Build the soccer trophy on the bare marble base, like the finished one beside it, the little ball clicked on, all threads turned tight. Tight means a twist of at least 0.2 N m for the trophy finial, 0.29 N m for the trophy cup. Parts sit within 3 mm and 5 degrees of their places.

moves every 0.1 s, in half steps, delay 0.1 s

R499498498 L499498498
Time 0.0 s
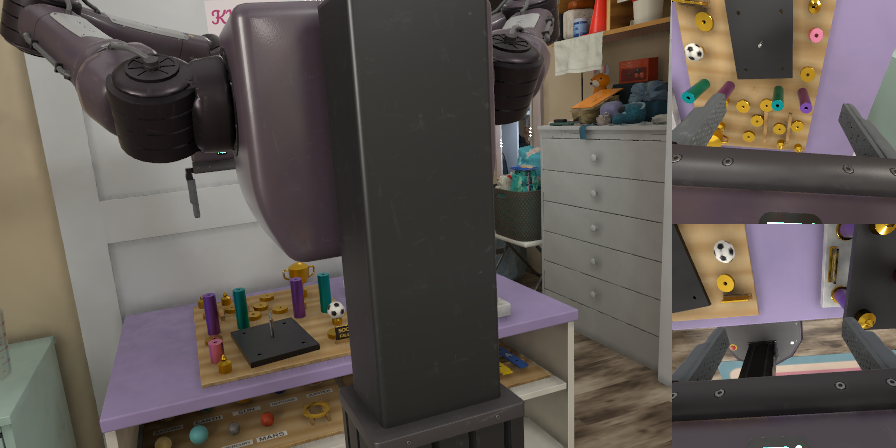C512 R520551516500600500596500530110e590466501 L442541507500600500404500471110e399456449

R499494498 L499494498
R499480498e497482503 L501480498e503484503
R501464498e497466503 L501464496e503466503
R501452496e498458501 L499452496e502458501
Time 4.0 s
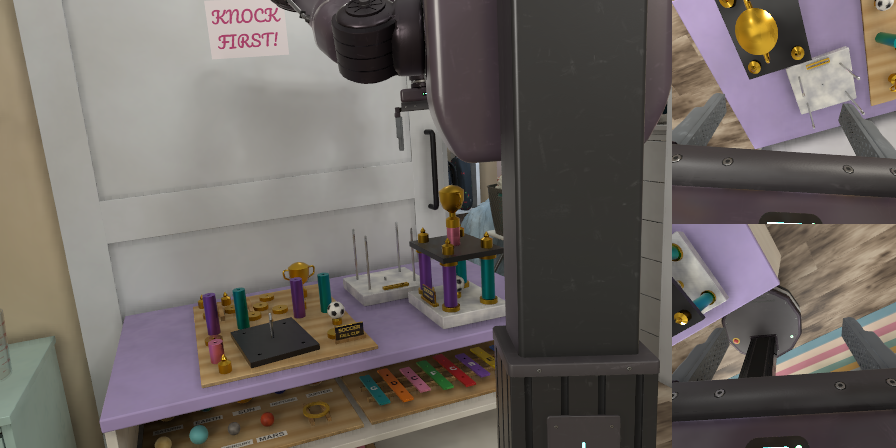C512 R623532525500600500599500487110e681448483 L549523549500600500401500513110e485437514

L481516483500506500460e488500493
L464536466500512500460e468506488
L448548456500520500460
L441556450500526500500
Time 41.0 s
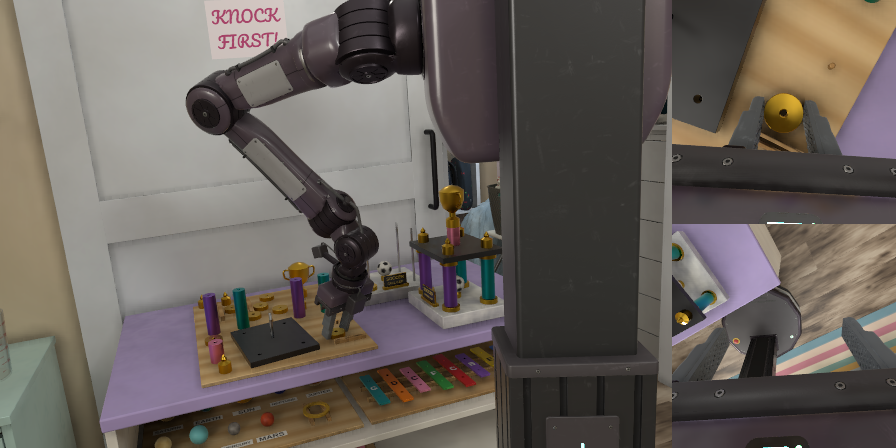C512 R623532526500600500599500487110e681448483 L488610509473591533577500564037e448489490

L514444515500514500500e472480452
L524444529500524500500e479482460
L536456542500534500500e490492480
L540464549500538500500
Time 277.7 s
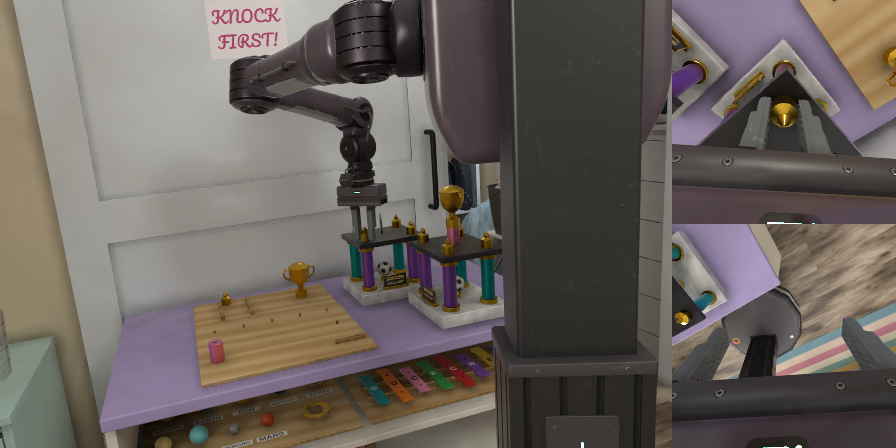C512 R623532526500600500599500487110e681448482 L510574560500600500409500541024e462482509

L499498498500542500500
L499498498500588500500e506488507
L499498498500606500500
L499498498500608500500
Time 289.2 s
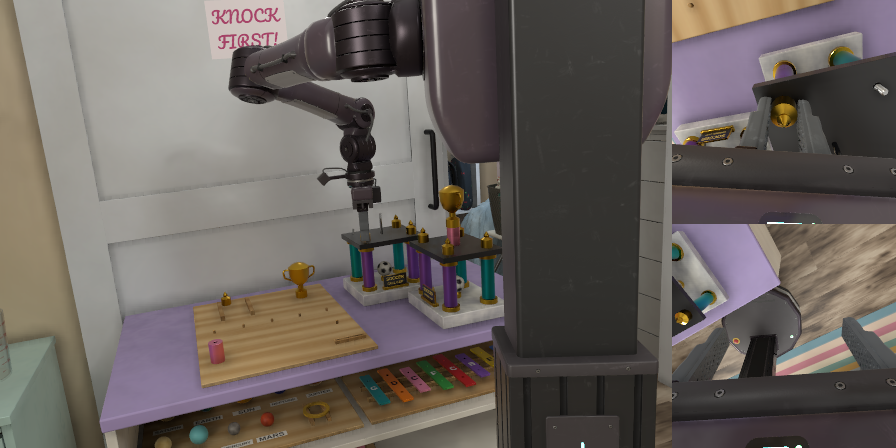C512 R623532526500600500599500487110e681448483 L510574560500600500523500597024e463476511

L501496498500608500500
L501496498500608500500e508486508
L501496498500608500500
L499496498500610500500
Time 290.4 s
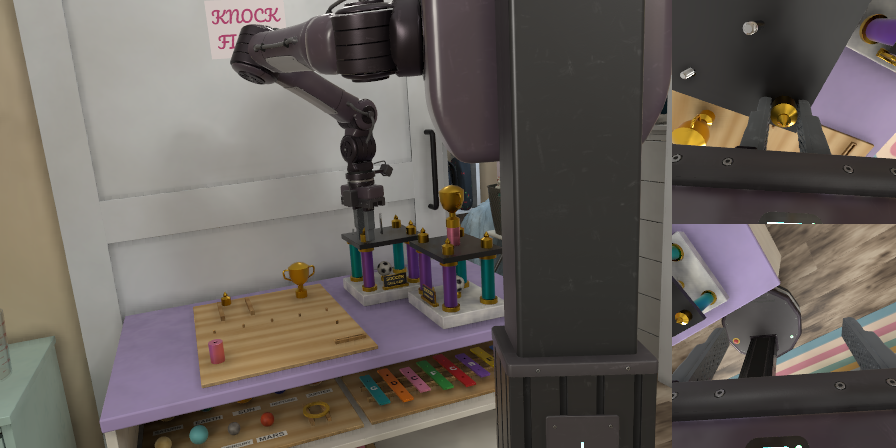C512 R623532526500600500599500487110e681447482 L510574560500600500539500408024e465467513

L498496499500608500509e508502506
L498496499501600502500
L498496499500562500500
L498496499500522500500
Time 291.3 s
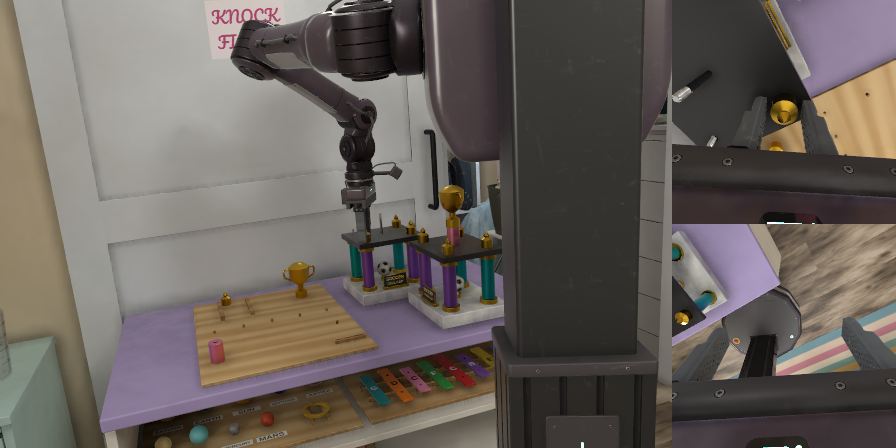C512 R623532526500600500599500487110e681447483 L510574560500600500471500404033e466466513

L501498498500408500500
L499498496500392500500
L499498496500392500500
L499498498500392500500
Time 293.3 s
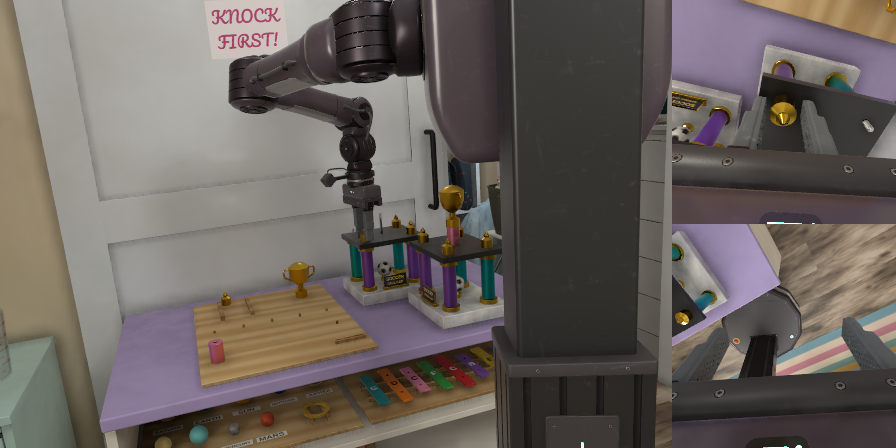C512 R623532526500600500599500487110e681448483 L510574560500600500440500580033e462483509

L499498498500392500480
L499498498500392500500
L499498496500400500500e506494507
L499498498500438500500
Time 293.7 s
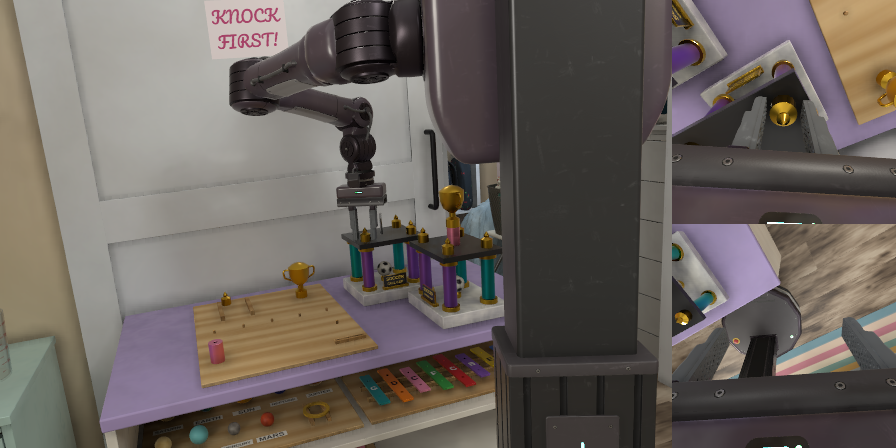C512 R623532526500600500599500487110e681448482 L510574560500600500401500511031e462482509

L502498499500488500500
L499498498500540500500
L499498498500580500500
L499498498500598500500
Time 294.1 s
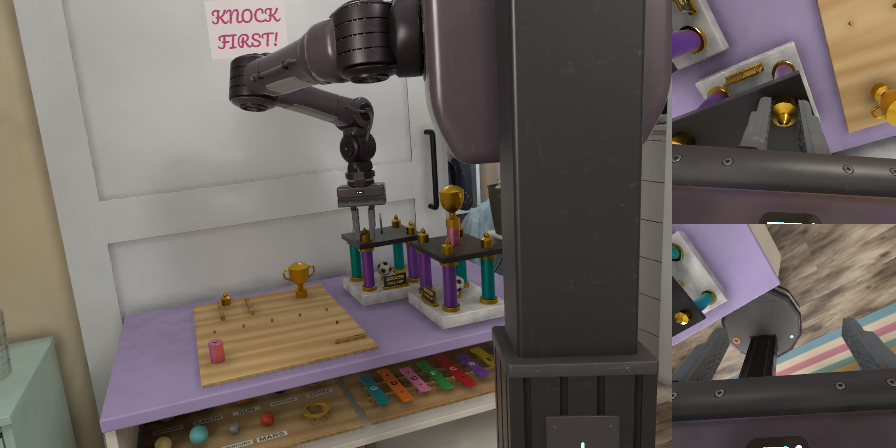C512 R623532526500600500599500487110e681448482 L510574560500600500406500534024e462481510

L499498498500600500500e506484507
L499498498500600500500
L499498498500600500500
L499498498500600500500
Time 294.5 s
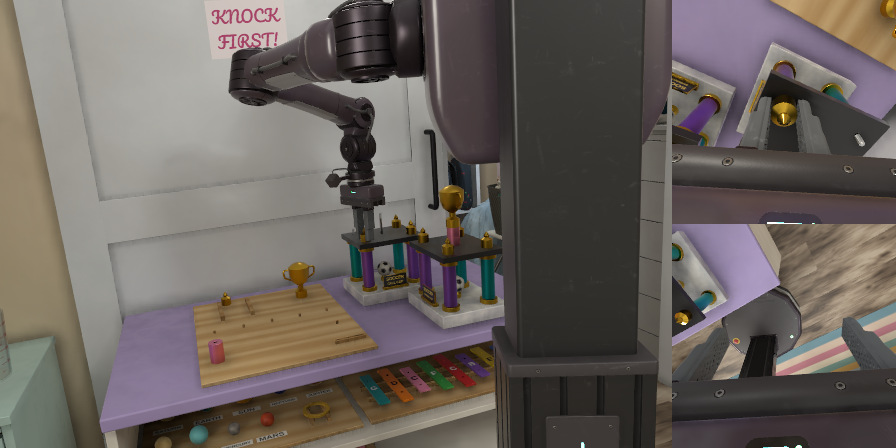C512 R623532526500600500599500487110e681448482 L510574560500600500456500590024e462478510

L499498498500600500500e508484508
L499498498500600500500
L499498498500598500500
L499498498500598500500
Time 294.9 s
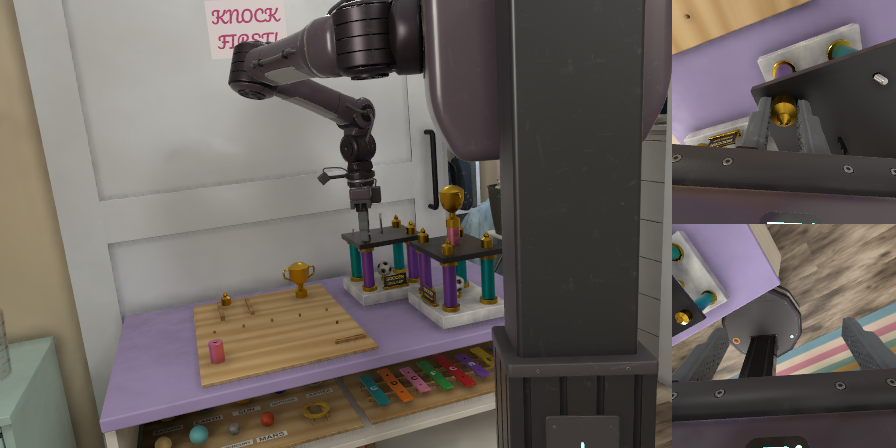C512 R623532525500600500599500487110e681447483 L510574560500600500531500595024e463475511

L499498498500600500500
L499498498500602500500e510482508
L499498498498600501500
L499498498500600500500
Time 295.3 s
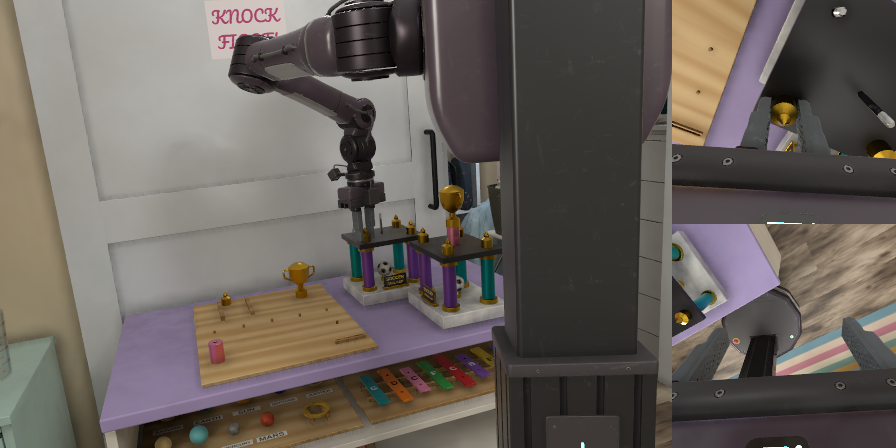C512 R623532525500600500599500487110e681448483 L510574560500600500588500547024e464472512

L499498496500600500500
L501498496500602500500
L499498496500604500500
L499498496500602500500
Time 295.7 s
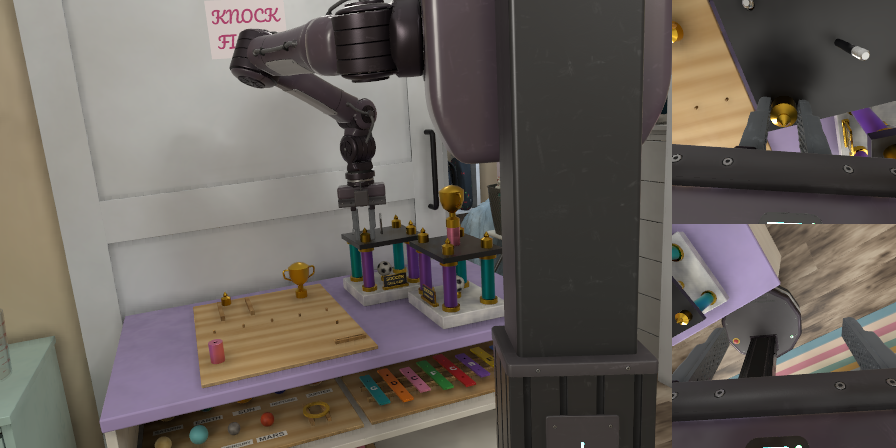C512 R623532526500600500599500487110e681448482 L510574560500600500596500473025e465469512

L499498496500602500500
L499498496500602500500
L499498498500596500500
L500498500500560500500
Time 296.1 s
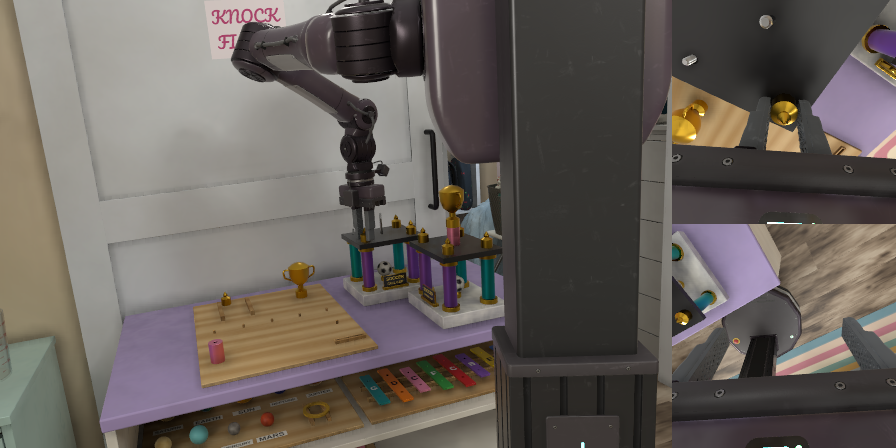C512 R623532526500600500599500487110e681448482 L510574560500600500552500415025e466466513

L499498498500522500500
hold
hold
L499498498500520500500e503506503
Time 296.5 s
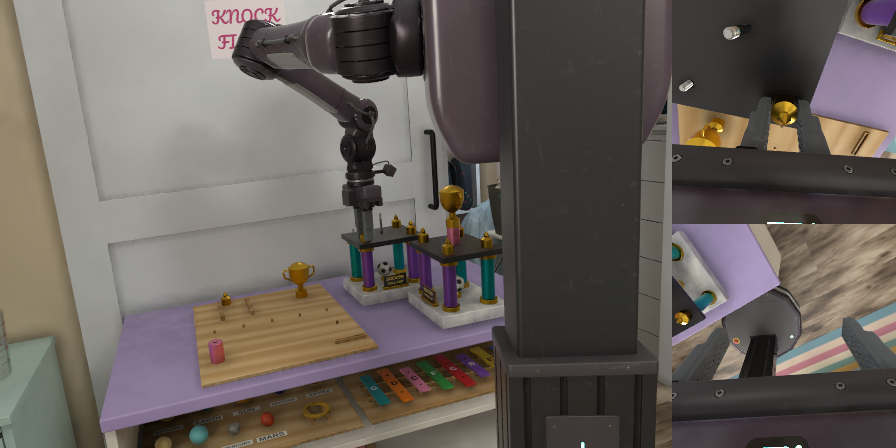C512 R623532526500600500599500487110e681448483 L510574560500600500544500410024e466466513

L499498498500536500500e498514501
L499498498502528499500
hold
L501498498500504500500
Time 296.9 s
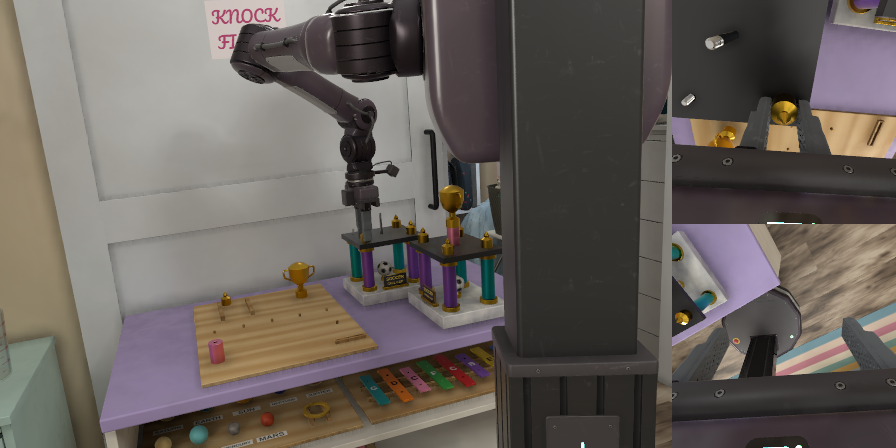C512 R623532526500600500599500487110e681447483 L510574560500600500529500404024e465468513

hold
L501498498500502500510
hold
hold
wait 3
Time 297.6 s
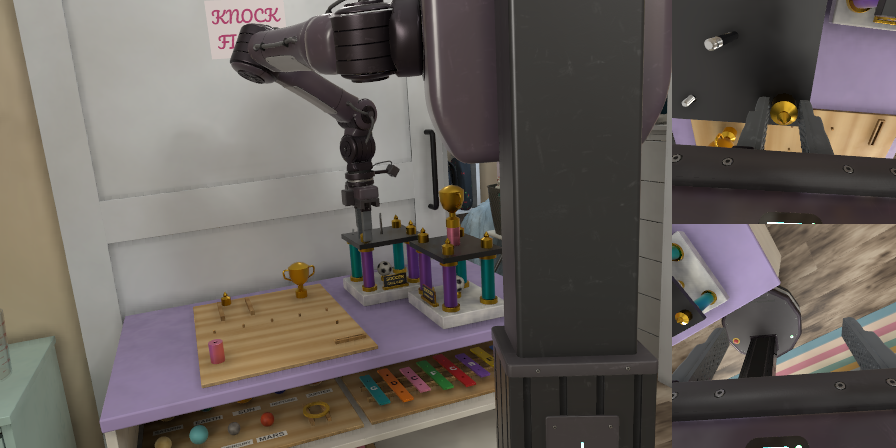C512 R623532526500600500599500487110e681447483 L510574560500600500528500404034e465467513

L498494499
L490472494499496498500
L476454490501492498500
L445474482503486495500
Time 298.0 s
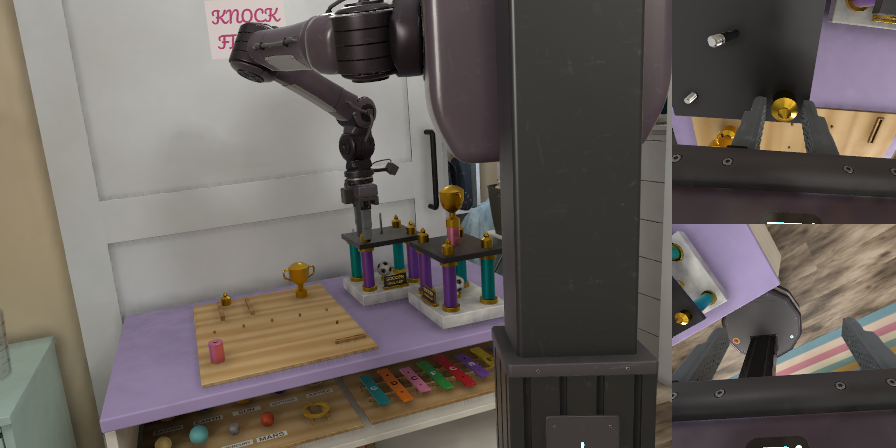C512 R623532526500600500599500487110e681447482 L508570560501600500530500405034e462466509

L416508475504478491500
L404526475505474488500
L403532481505472488500e445534428
L406534489507468488500
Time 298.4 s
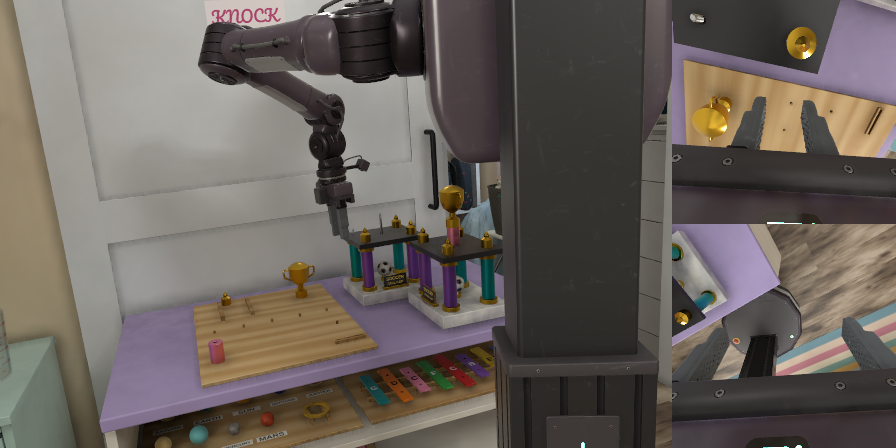C512 R623532525500600500599500487110e681448482 L490572555508600504546500411034e448471493

L405532493508466490500
L408530498508468490500
L410530504509468489500
L410530510512466490500
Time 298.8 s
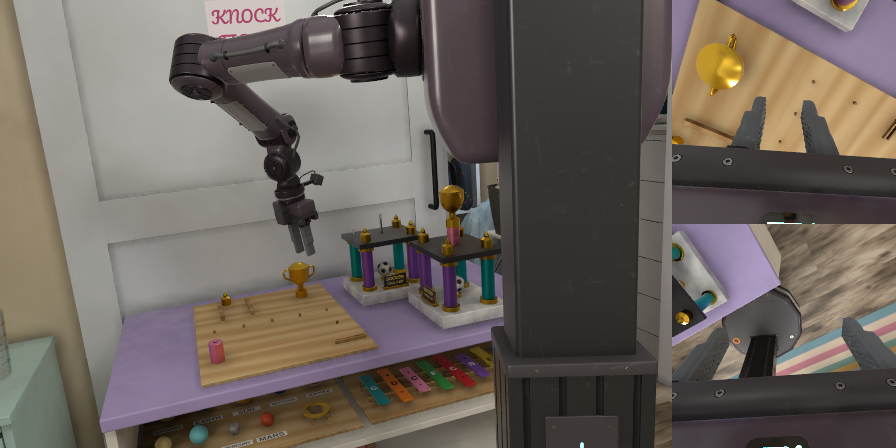C512 R623532526500600500599500487110e681448483 L469580554515598512567499425034e442475481

L409530517512466490500
L409530523512468492500
L406530528512468492500
L408530534513468494500
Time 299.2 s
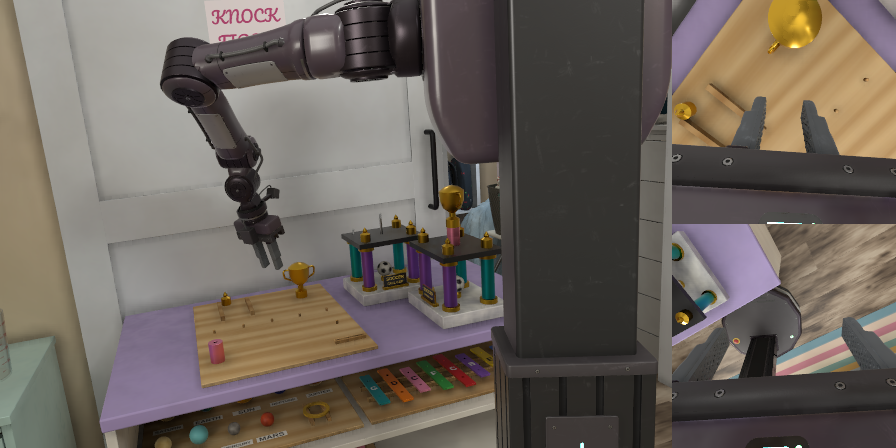C512 R622532526500600500599500487110e681448483 L448587559517595525583500445034e442478480

L411530537513470494500
L414528540511474495500
L420524543510476497500
L438520538508482500500
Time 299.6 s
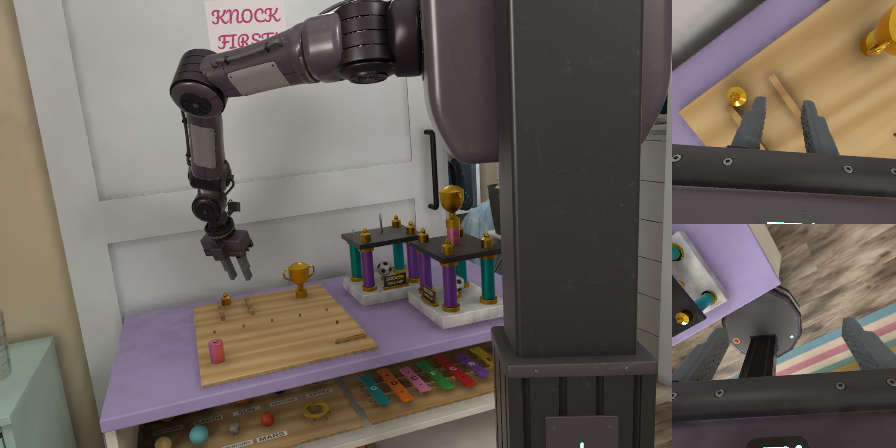C512 R622532526500600500599500487110e681448482 L427594568514592536593499464034e446484488

L456514527506488500500
L479506514
hold
hold
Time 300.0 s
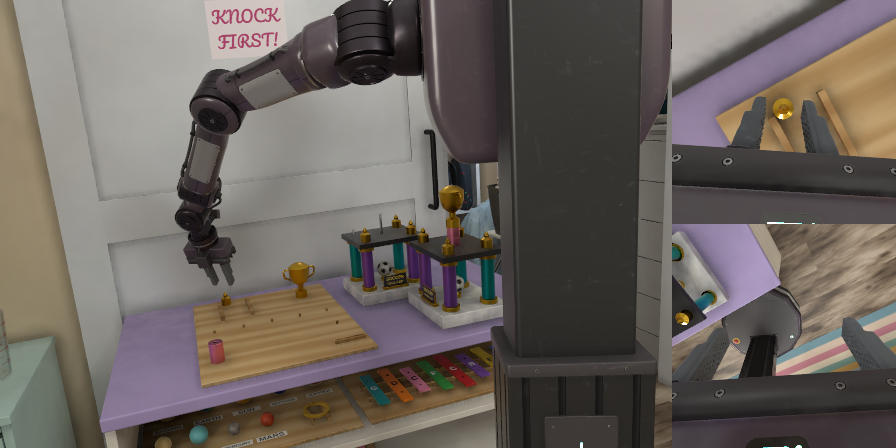C512 R622532526500600500599500487110e681448482 L419597573512591540596500471034e449489492

hold
hold
hold
hold
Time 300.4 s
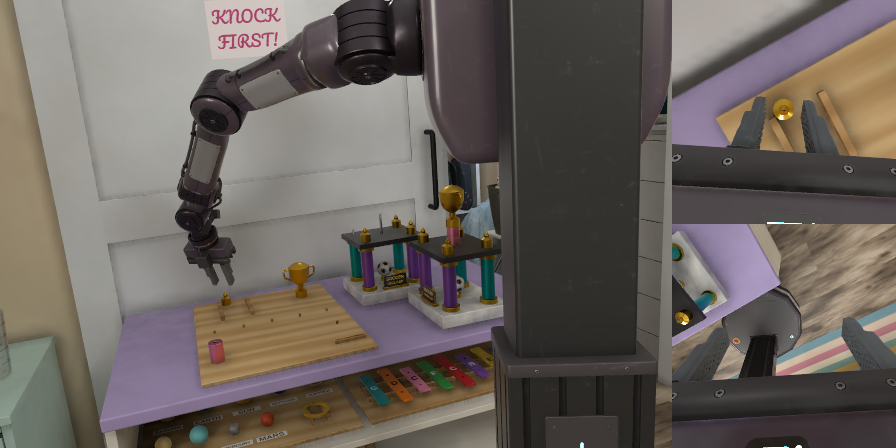C512 R622532526500600500599500487110e681448482 L419597573512591540596500472034e449489492

L503496497
hold
hold
hold
L503512497
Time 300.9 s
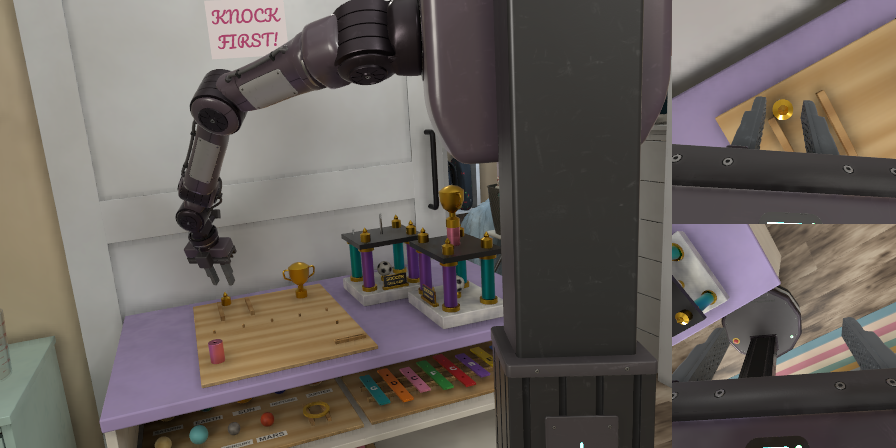C512 R623532526500600500599500487110e681448482 L419597573512591540596500471034e449489492

L503530497
L503538497
L501534498
L501526498
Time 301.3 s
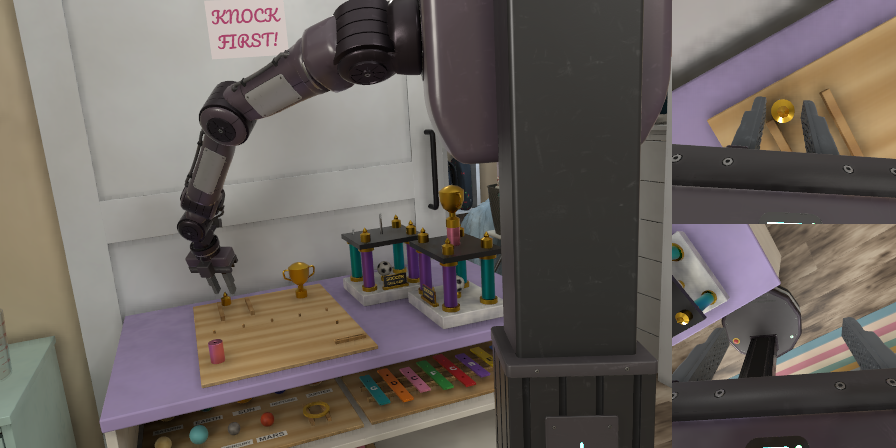C512 R623532526500600500599500487110e681448482 L419605573512591540596500471034e453496495

L503516497
hold
hold
L503496497500500500479
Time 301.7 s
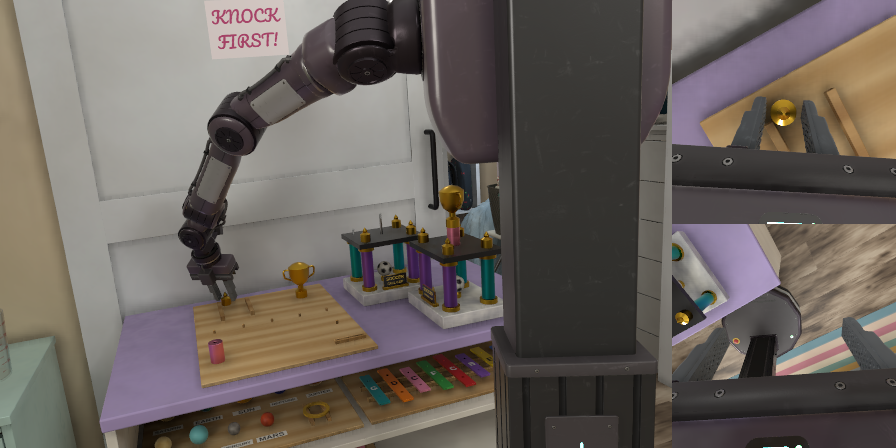C512 R623532526500600500599500487110e681448482 L419608573512591540596500472034e455499496

hold
hold
hold
hold
L501496496
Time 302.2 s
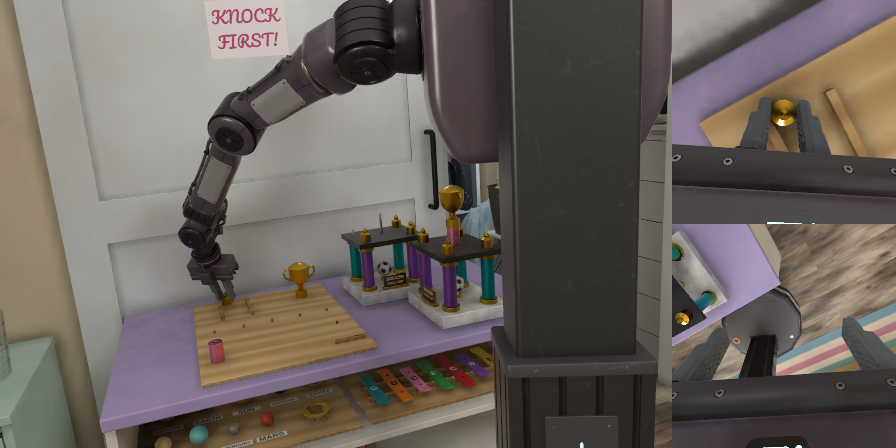C512 R623532526500600500599500487110e681448482 L419608573512591540596500472024e455499496

hold
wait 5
L501494498
hold
hold
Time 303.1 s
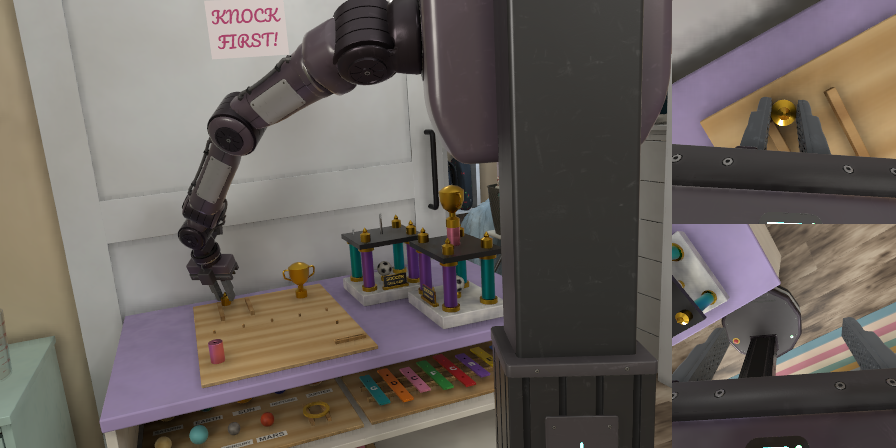C512 R623532526500600500599500487110e681448482 L419607573512591540596500472024e455499496

hold
L506466498502496499500
L516436500502488499500
L544428500500478500500
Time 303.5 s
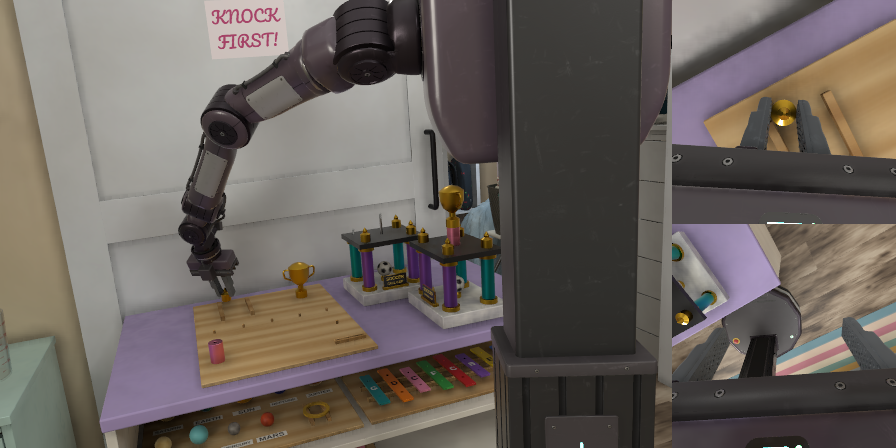C512 R622532526500600500599500487110e681448482 L420601573510590541597500476024e450491492

L576436506500470500500
L588448509499466498500
L588458509498464499500
L583464508498464501500
